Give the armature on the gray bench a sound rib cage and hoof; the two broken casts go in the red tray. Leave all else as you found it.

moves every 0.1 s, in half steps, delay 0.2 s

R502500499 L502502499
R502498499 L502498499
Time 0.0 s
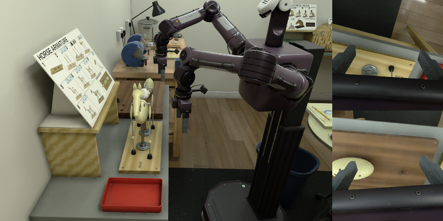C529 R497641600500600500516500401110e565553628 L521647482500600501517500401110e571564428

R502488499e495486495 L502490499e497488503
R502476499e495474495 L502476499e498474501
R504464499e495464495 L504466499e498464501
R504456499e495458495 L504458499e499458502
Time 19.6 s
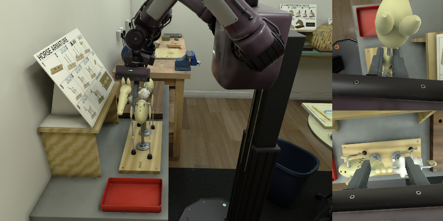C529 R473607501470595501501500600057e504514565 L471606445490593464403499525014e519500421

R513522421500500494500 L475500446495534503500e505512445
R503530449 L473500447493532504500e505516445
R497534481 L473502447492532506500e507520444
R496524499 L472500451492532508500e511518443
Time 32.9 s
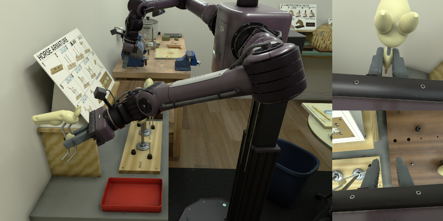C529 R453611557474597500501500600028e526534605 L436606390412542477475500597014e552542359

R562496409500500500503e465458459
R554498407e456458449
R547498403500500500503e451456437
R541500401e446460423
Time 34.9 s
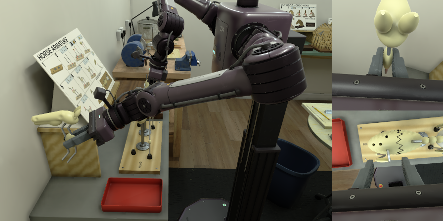C529 R486615481475597500501500600048e499516547 L436606390412542477475500597014e552542359

hold
hold
hold
hold
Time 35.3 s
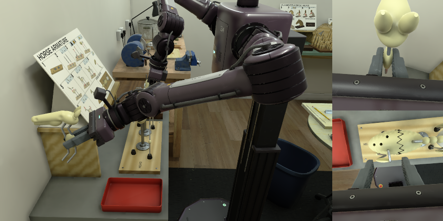C529 R486615481475597500501500600048e499516547 L436606390412542477475500597014e552542359

hold
R503502505
hold
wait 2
R499512504499496502488
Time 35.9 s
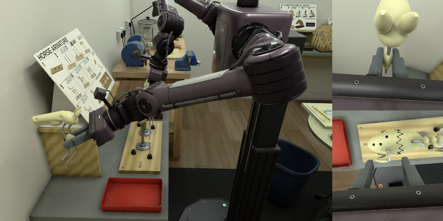C529 R486615482475597500501500600048e499516548 L436606390412542477475500597014e552542359

R496522505499490504474
R495530505499488504500
R493536504499488504500
R493534504
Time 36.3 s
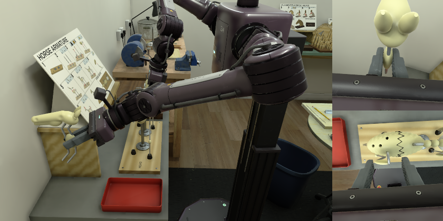C529 R485619482473596498495501600048e498518548 L436606390412542477475500597014e552542359

R495526503499498502500
R499514502
R501504502
hold
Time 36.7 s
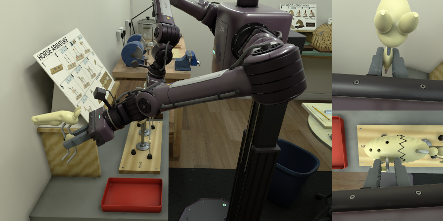C529 R484625482472596497492501600022e496521547 L436606390412542477475500597014e552542359

R501500502500500500478
hold
hold
R503502503
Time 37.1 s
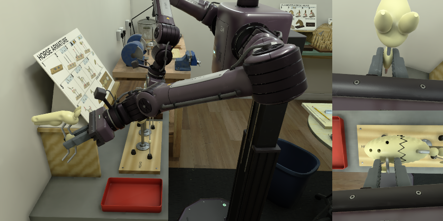C529 R483624482472596497492501600022e496521547 L436606390412542477475500597014e552542359

hold
hold
hold
hold
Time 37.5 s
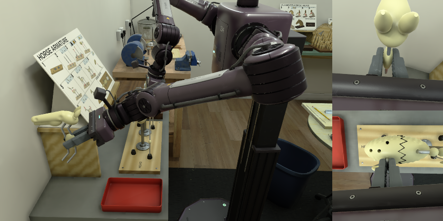C529 R484624482472596497492501600004e496521547 L436606390412542477475500597014e552542359

R501492502
R503482503
R503476503
R505476504
R514482510500502492500
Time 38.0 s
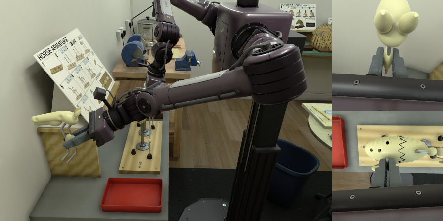C529 R484622482472596497492501600004e497520548 L436606390412542477475500597014e552542359

R526490519501506482500
R536492528503510474500e503496526
R543492541504512470500
R536494566503510474500
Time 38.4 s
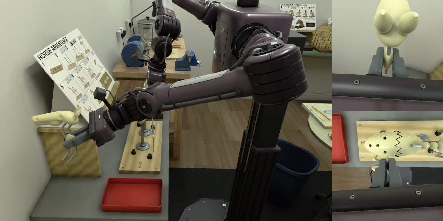C529 R487618485481598498495501600004e498518553 L436606390412542477475500597014e552542359

R527498592501506482500
R514500608500504492500
R506502614e545502599
R503502611e553506593
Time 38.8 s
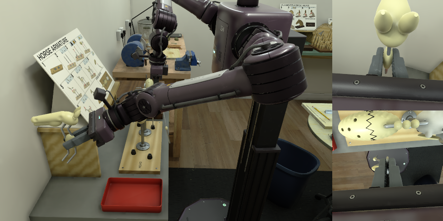C529 R494616500497600500501500600004e503519572 L436606390412542477475500597014e552542359

R502502606e560514593
R500504608e567522591
R497502609e572528586
R489500609501500502500e575534576
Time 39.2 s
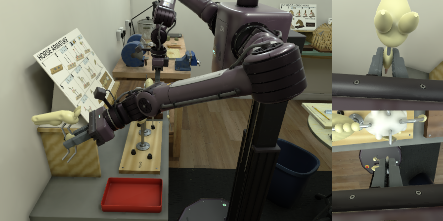C529 R494617522498600500502500600004e513521588 L436606390412542477475500597014e552542359

R477498606501500504500e574538564
R466494603500500506500e567538549
R455490598502500509500
R446488593502500509500
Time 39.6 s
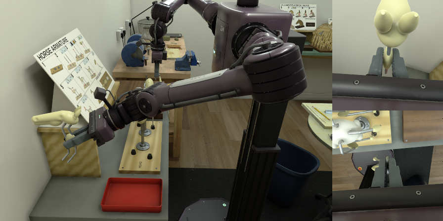C529 R491616545496600500501500600004e531529606 L436606390412542477475500597014e552542359

R440486591502500509500
R436486590501500511500
R437486588503502511500
R438484589503502511500
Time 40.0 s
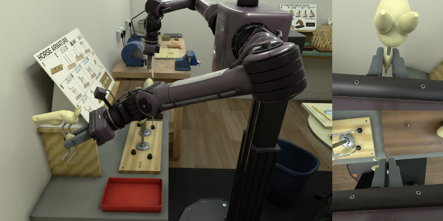C529 R478613569490599500501500600004e543539614 L436606390412542477475500597014e552542359

R438484589501500513500
R437484588501500513500e497490497
R437484587501500511500
R435488580501500511500
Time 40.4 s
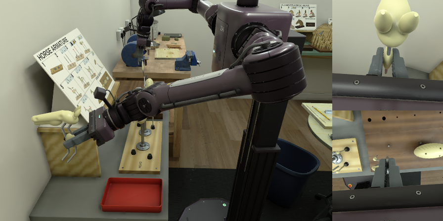C529 R464610589482598500501500600004e545540615 L436606390412542477475500597014e552542359

R435500569502500509500
R437512549502500507500e459494485
R441522527500500506500e449498480
R451526512e454496479
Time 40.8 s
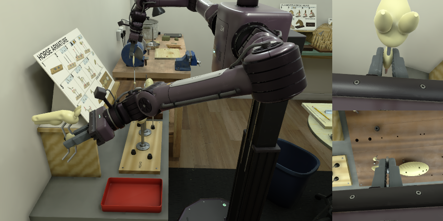C529 R452609604476597500501500600004e542538614 L436606390412542477475500597014e552542359

R464522503
R482512497
hold
R503500497
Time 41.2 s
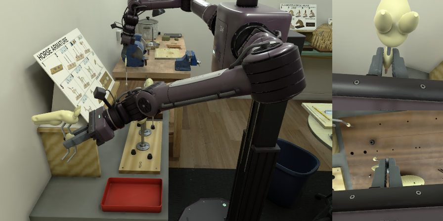C529 R440615609474597500501500600004e532538610 L436606390412542477475500597014e552542359

hold
R502500499
hold
R501500496
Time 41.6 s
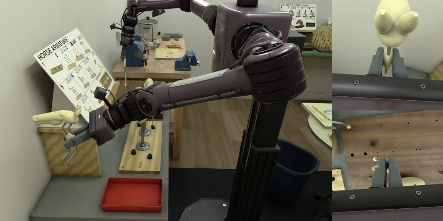C529 R440615608474596501501500600004e532538610 L436606390412542477475500597014e552542359

R501498496
hold
hold
hold
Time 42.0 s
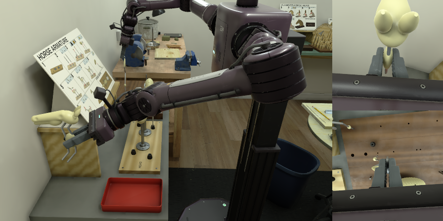C529 R440615608474596501501500600004e532538610 L436606390412542477475500597014e552542359

R496510499500502500500
R492520500
R494522498e483510493
R498520499e488514497
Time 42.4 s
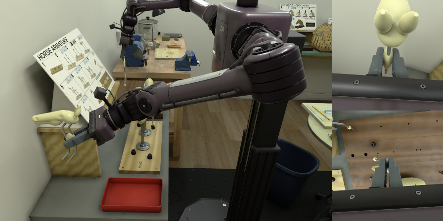C529 R439616608474596501502500600004e531538609 L436606390412542477475500597014e552542359

R502518501
R504512499
R504510499
R502510499
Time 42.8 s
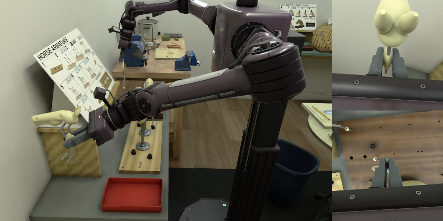C529 R438620608474597501502500600004e530540609 L436606390412542477475500597014e552542359

R502506499
hold
hold
hold
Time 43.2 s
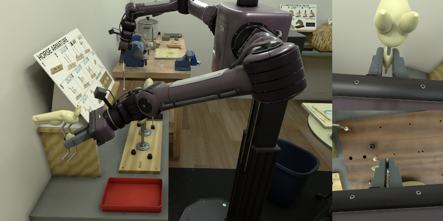C529 R438622608474596501502500600004e530541609 L436606390412542477475500597014e552542359

hold
hold
R504502499
hold
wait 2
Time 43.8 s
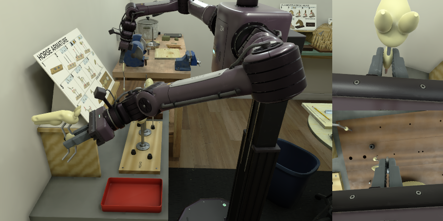C529 R438622608474596501502500600004e530541609 L436606390412542477475500597014e552542359

R502510501
R502520501500500500532
R502516499
R502506499
hold
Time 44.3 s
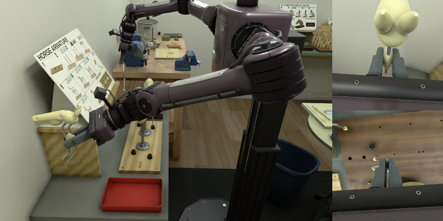C529 R438624608474597501502500600004e529542609 L436606390412542477475500597014e552542359

hold
hold
hold
hold
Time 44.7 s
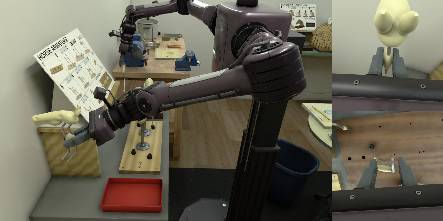C529 R438625608474596501502500600036e529542609 L436606390412542477475500597014e552542359

R508484500
R514464495500498500500
R524450480500490500500
R534448459500482500500
R538464438499474502500
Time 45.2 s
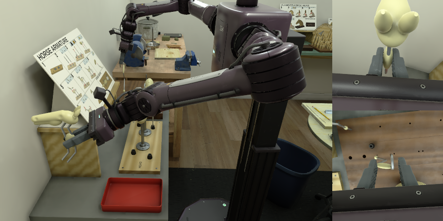C529 R440619607474597500500500600036e533541610 L436606390412542477475500597014e552542359

R538486423499466502500
R537494419499464502500
R535496418498464501500
R537496419498464501500
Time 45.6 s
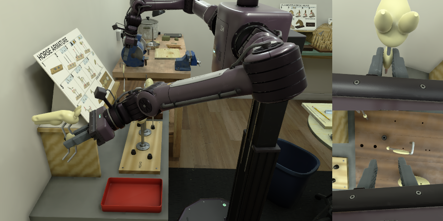C529 R446613595473596495482500598036e538541613 L436606390412542477475500597014e552542359

R539494417498464501500e506494502
R539494419497464503500e501492498
R539494419497466503500
R539494419498466501500
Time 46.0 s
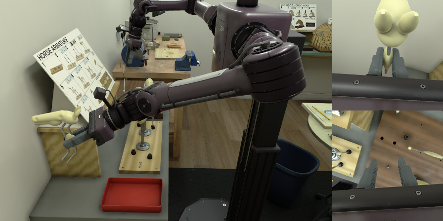C529 R455611575474596486453500588036e541542614 L436606390412542477475500597014e552542359

R536496421499464502503
R532496422498464501500
R532496422498464501504
R532496422498464501500
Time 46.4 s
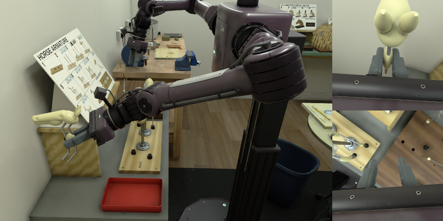C529 R462610557477595479431499572036e539541613 L436606390412542477475500597014e552542359

R532496422498464501505e471476484
R529496423496464501500e468474481
R527496424496464501503e465478478
R526498426496466501500e463478475
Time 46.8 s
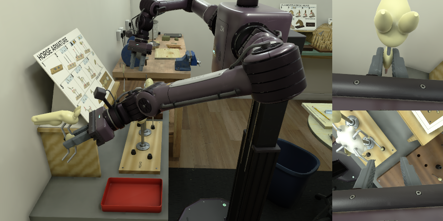C529 R469609539483594471414500550044e533537610 L436606390412542477475500597014e552542359

R526498426498466501503
R524496426498464501500
R526500426496464501503
R523508430496468501500
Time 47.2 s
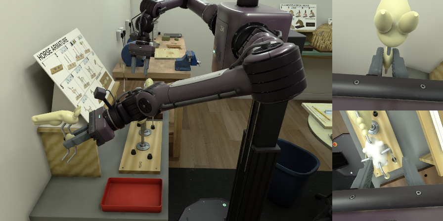C529 R474608522491594466403500525050e524532604 L436606390412542477475500597014e552542359

R522516435498472501500
R513526454498482501500
R507532475
R504522493
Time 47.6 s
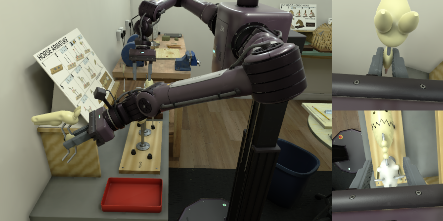C529 R478609508498593463400499504053e517531598 L436606390412542477475500597014e552542359

R502508501500500500500
hold
hold
hold
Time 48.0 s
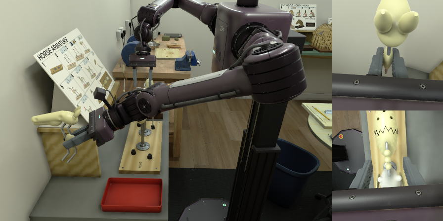C529 R478614505499593463400500501053e514532595 L436606390412542477475500597014e552542359

hold
R501500504
hold
R503502505
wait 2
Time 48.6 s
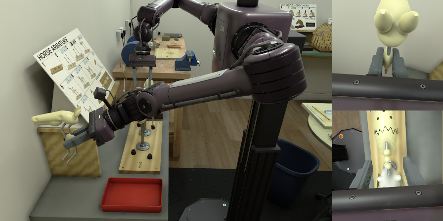C529 R478613505499593463400500501053e514532595 L436606390412542477475500597014e552542359

R502502501
R502508499500500500487
R502522494
R503534488499500502475
